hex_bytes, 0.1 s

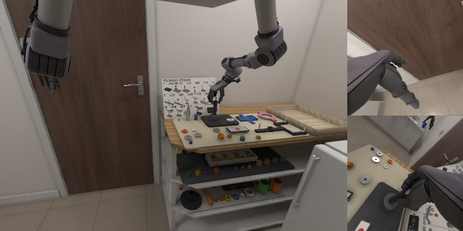R 275 318 998, 1 100 1, -99 1 -14, 28, tips 15 25 125, 22 68 125, 5 69 125, -11 40 66, -27 38 60. L -599 199 806, 0 100 0, 44 0 -90, 96, tips 15 12 123, 26 -105 124, 5 -106 125, -16 -106 122, -40 -102 103. Base. Camera 471, 0 38 92, 100 -1 0

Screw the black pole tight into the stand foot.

8008008008067FF68AB44800800800800800800800800800800800800800800800800800800800800800000800800800800800800800800800800800800800800800800800800
